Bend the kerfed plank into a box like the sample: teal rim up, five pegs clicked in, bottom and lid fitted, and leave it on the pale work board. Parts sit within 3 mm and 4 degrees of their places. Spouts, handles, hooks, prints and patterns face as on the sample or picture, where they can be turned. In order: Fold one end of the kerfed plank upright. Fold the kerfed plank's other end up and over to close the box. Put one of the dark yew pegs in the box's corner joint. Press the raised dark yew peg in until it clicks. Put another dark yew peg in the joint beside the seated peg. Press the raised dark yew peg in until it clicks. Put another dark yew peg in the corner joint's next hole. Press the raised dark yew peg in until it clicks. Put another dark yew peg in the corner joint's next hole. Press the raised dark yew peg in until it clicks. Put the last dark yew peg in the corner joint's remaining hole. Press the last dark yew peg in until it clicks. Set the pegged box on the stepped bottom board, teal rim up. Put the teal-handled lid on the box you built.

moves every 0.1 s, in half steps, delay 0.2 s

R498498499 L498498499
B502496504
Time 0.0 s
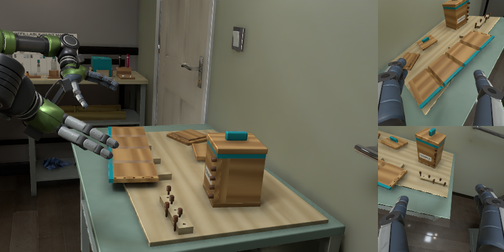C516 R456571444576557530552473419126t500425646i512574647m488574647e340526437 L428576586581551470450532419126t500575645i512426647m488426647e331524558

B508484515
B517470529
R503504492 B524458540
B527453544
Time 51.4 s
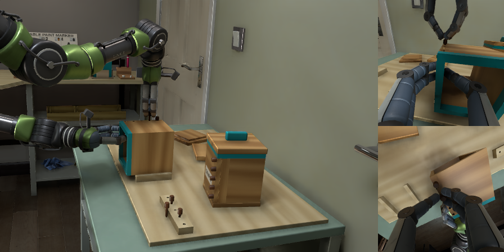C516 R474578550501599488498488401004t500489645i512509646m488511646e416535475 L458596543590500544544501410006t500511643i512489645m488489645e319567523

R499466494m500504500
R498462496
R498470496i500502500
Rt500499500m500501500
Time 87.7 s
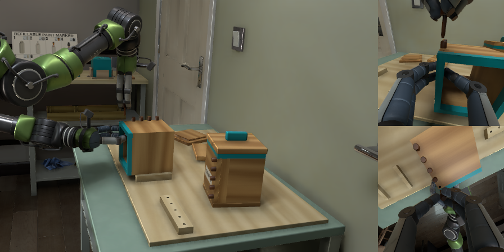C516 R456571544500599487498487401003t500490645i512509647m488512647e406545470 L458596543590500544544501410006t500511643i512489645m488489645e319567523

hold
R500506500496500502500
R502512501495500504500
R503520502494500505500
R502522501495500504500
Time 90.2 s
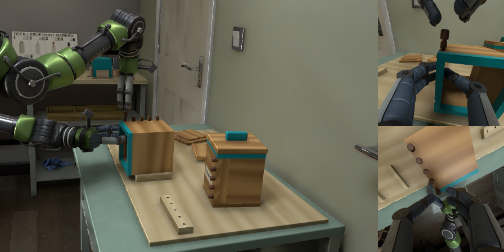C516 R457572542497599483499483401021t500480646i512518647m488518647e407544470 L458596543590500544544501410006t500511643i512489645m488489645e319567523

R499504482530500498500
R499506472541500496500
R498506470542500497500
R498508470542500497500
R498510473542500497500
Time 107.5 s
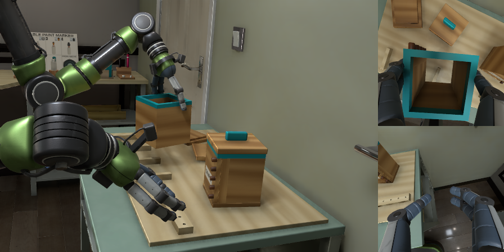C516 R497581408575564517522500402036t500473646i512526647m488526647e378567403 L490571559523596517559500420121t500569646i512431647m488430646e402561527

L519508606503494500500
L521508607503494500500
L521508607
L521508607500496500500
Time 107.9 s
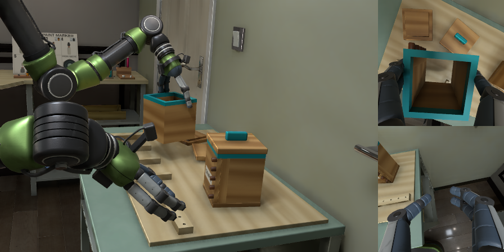C516 R497581408575564517522500402036t500473646i512526647m488526647e378567403 L493573575523596517561499421121t500569646i512431647m488430646e407557536

L519508606500494500500
L519508606
L519508600501494498500
L518510595
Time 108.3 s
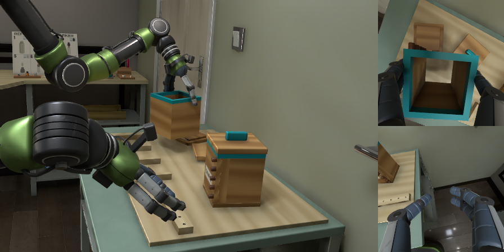C516 R497581408575564517522500402036t500473646i512526647m488526647e378567403 L498576596522596518564500423121t500569646i512431647m488430646e413550546

L514514577503496500500
L511518554
L505518529
L500514510
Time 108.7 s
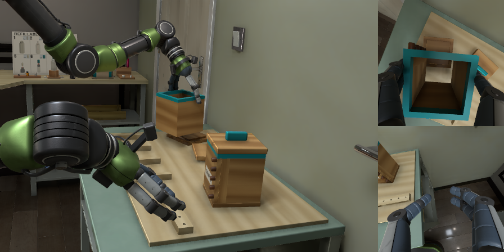C516 R497581408575564517522500402036t500473646i512526647m488526647e378567403 L501578611522596519566500425121t500569646i512431647m488430646e417542556

L497506500
hold
hold
hold
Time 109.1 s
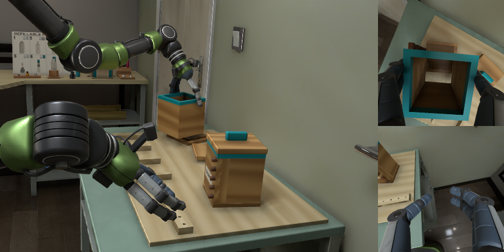C516 R497581408575564517522500402036t500473646i512526647m488526647e378567403 L502582617522596520566500425121t500569646i512431647m488430646e418540558

hold
hold
L498494496
L499492494
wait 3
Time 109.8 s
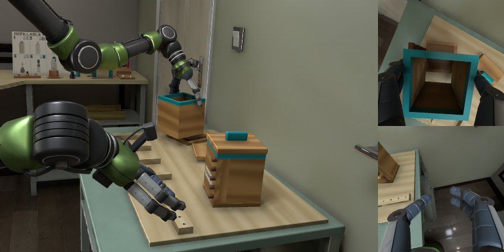C516 R497581408575564517522500402036t500473646i512526647m488526647e378567403 L502582617522596520566500425121t500569646i512431647m488430646e418540557

L503496502
L513498510499498502500
L524500518
L534502524
L539502528499500502500
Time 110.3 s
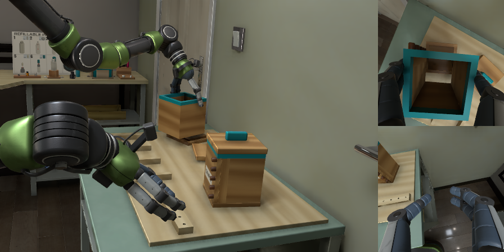C516 R497581408575564517522500402036t500473646i512526647m488526647e378567403 L504582618521596520567500425121t500569646i512431647m488430646e419539558

L539502528499500502500
L527504521499500502500
L516508512
L505510504
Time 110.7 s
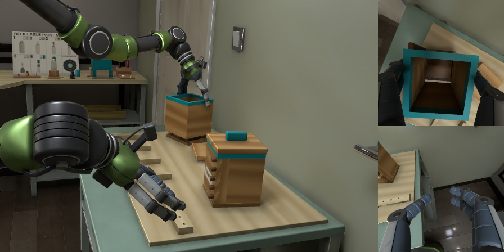C516 R497581408575564517522500402036t500473646i512526647m488526647e378567403 L510583623520596519567500426121t500569646i512431647m488430646e425530563

L500510500
L500510497
L498510496
L500508497
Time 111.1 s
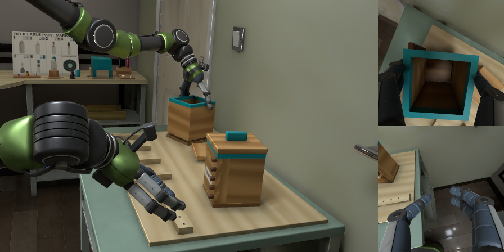C516 R497581408575564517522500402036t500473646i512526647m488526647e378567403 L512586624520596518567500426121t500569646i512431647m488430646e428525566

L497506498
hold
hold
hold
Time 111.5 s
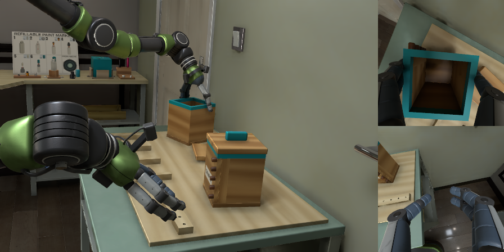C516 R497581408575564517522500402036t500473646i512526647m488526647e378567403 L512588624520596519567500426121t500569646i512430647m488430646e428524566

L498500496t500486504i500514504m500514504
Lt500499500i500500501m500500501
Lt500501500i500499500m500499500
Lt500502500i500498500m500498500
Lt500503501i500497500m500498501
Lt500507498i500493497m500494498
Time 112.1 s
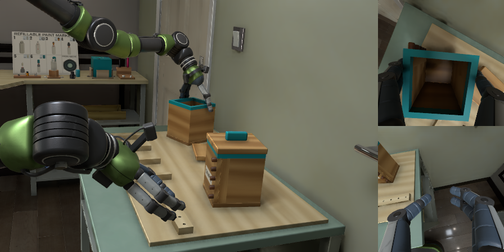C516 R497581408575564517522500402036t500473646i512526647m488526647e378567403 L512588624520596519567501426126t500572645i512428646m488427646e428524566

Lt500508497i500492496m500494497
Lt500507497i500496497
Lt500503499i500499499m500498499
Lm500501500
Lt500499501m500501501
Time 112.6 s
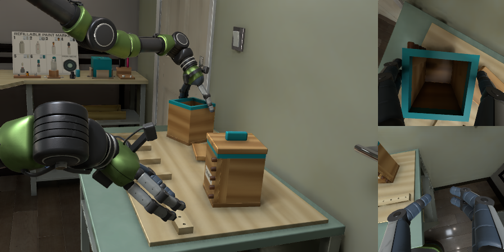C516 R497581408575564517522500402036t500473646i512526647m488526647e378567403 L512588624520596518567501426126t500580642i512420643m488420643e428524566

L497494498i500500501
hold
Lt500499500
L498494499m500501500
L498490499
L498482499
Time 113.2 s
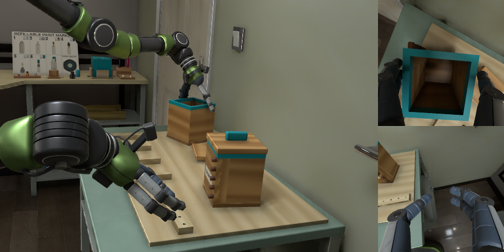C516 R497581408575564517522500402036t500473646i512526647m488526647e378567403 L512588624520596518567500426126t500580643i512421644m488421644e428524566

L497470498
L498456493500498500500
L500444487500496500500
L505438474500490500500t500493503i500511503m500507503
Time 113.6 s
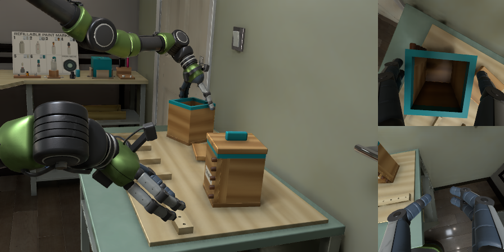C516 R497581408575564517522500402036t500473646i512526647m488526647e378567403 L512586624520596518567500426126t500580643i512421644m488422644e428524566

L511436453503480500500t500489503i500515503m500510503
L517440432503470500500i500512502m500510502
L523444412504462498500t500488501i500511500m500512501
L526458401504458498500t500489500i500511500m500512500
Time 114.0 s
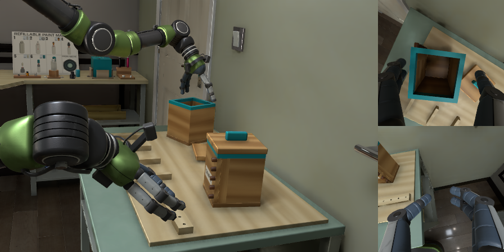C516 R497581408575564517522500402036t500473646i512526647m488526647e378567403 L513576621519596520571501429126t500574645i512429646m488426646e427528563

L529476394504456498500t500489500i500511500m500512500
L529498391502456497500t500490500i500511500m500512500
L529514391502456497500t500489500i500511500m500512500
L528530395502456497500t500489500i500511500m500512500
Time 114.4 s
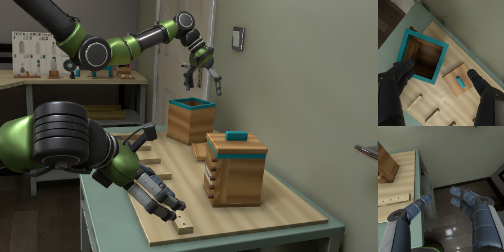C516 R497581408575564517522500402036t500473646i512526647m488526647e378567403 L517569606514596526585502448101t500560646i512443647m488441647e427538551

L525544403504456498500t500490500i500511500m500512500
L523562412504456498500t500489500i500511500m500512500
L521576420504456498500t500489500i500512500m500512500
L519586429503458500500t500489500i500512500m500512500
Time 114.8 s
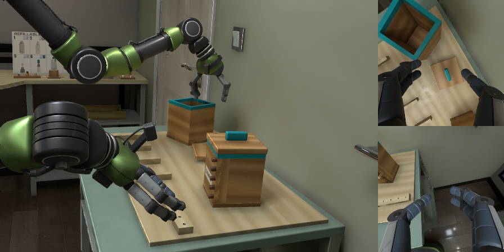C516 R497581408575564517522500402036t500473646i512526647m488526647e378567403 L522573588508595530596501472076t500548646i512456647m488455647e427545538

L517586435504460498500t500488500i500512500m500512500
L514576445502464497500t500489500i500505500m500505500
L510560457502472497500t500494500i500505500m500505500
L505536474501482498500t500497499
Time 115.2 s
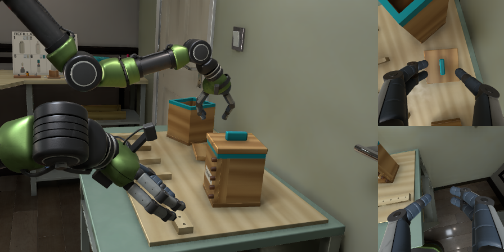C516 R497581408575564517522500402036t500473646i512526647m488526647e378567403 L525587576500594533600501497049t500535646i512469647m488469647e427547529

L501518486t500493498i500508499m500507499
Lt500498500i500501500m500502500
hold
hold
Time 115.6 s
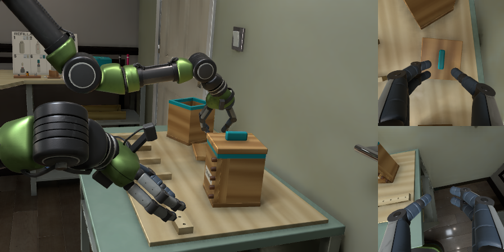C516 R497581408575564517522500402036t500473646i512526647m488526647e378567403 L527595570497594534600500510037t500528645i512474647m488474647e428548526

Lt500501500m500499500
hold
hold
L497498500
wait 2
L498508503
L498518509
L499536514
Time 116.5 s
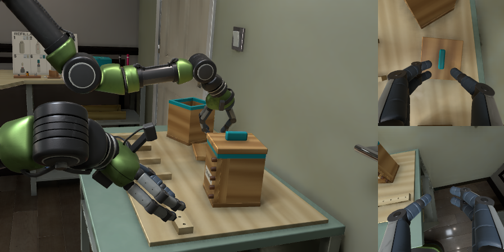C516 R497581408575564517522500402036t500473646i512526647m488526647e378567403 L527595570497594534600500510036t500527646i512474647m488474647e428548526

L498548519
L497556520
L497554520
L498546516
